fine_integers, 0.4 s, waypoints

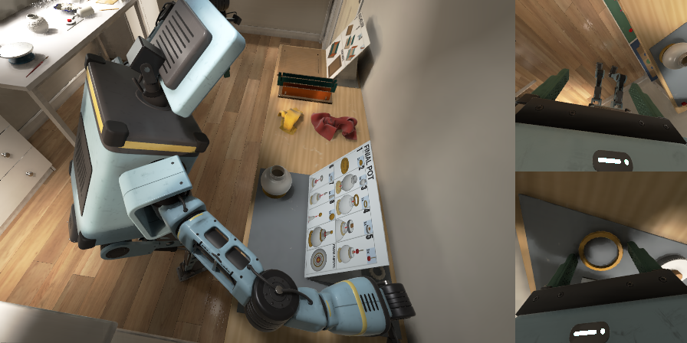R 449 -707 20, 0 0 -100, -99 14 0, 92. L 398 171 369, 0 0 -100, 0 -100 0, 110. Base. Camera 99 -608 853, 32 50 -81, 87 -48 5
44926,-70737,2021,20607,-23686,50,9164,39761,17100,36856,31396,44,16,11000,0,0,0

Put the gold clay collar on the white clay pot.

44959,-70709,1988,20639,-23671,30,7064,39759,17101,36853,31396,43,14,11000,7,7,0
